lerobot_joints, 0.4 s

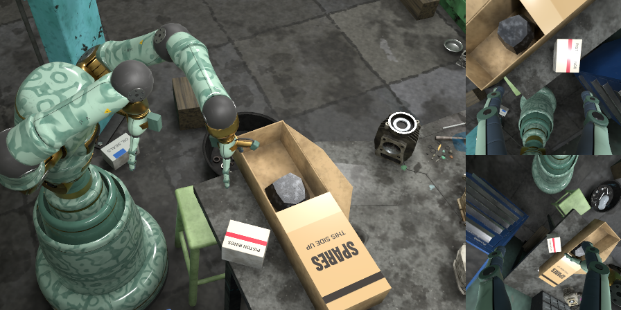R joints 166 23 -119 67 143 -115 -50, 369 -128 397, 0 0 -100, 0 100 0, 83, tips 0 -49 96, 0 49 97. L joints 140 5 -117 62 125 -85 141, 504 -3 236, 20 1 -98, 5 -100 0, 83, tips 0 50 96, 0 -49 97. Torso joints 204. Camera 716 -621 1181, -19 55 -81, 93 36 2
{"right_j1.pos": 165.8, "right_j2.pos": 23.4, "right_j3.pos": -119.2, "right_j4.pos": 66.7, "right_j5.pos": 142.9, "right_j6.pos": -115.3, "right_j7.pos": -50.3, "right_grip.pos": 100, "right_thumb_x.pos": 0.0, "right_thumb_y.pos": -49.5, "right_thumb_z.pos": 96.5, "right_index_x.pos": 0.0, "right_index_y.pos": 49.0, "right_index_z.pos": 96.9, "left_j1.pos": 140.0, "left_j2.pos": 5.0, "left_j3.pos": -116.6, "left_j4.pos": 61.8, "left_j5.pos": 124.9, "left_j6.pos": -84.9, "left_j7.pos": 141.3, "left_grip.pos": 100, "left_thumb_x.pos": 0.0, "left_thumb_y.pos": 49.6, "left_thumb_z.pos": 96.4, "left_index_x.pos": 0.0, "left_index_y.pos": -49.3, "left_index_z.pos": 96.7, "t1.pos": 203.7}

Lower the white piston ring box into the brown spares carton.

{"right_j1.pos": 165.9, "right_j2.pos": 23.3, "right_j3.pos": -119.2, "right_j4.pos": 66.5, "right_j5.pos": 142.9, "right_j6.pos": -115.5, "right_j7.pos": -50.3, "right_grip.pos": 100, "right_thumb_x.pos": 0.0, "right_thumb_y.pos": -49.5, "right_thumb_z.pos": 96.5, "right_index_x.pos": 0.0, "right_index_y.pos": 49.0, "right_index_z.pos": 96.9, "left_j1.pos": 128.0, "left_j2.pos": -9.8, "left_j3.pos": -119.9, "left_j4.pos": 43.4, "left_j5.pos": 118.9, "left_j6.pos": -77.8, "left_j7.pos": 141.8, "left_grip.pos": 100, "left_thumb_x.pos": 0.0, "left_thumb_y.pos": 49.6, "left_thumb_z.pos": 96.4, "left_index_x.pos": 0.0, "left_index_y.pos": -49.3, "left_index_z.pos": 96.7, "t1.pos": 203.1}
